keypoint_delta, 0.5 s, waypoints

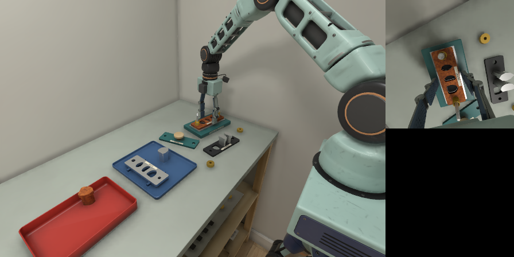R 77 459 869, 1 100 -1, 66 -1 -75, 69. Base. Camera 514, 1 52 86, 100 -1 0

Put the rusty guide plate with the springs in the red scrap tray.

R500505500514500484486500516 B500500500
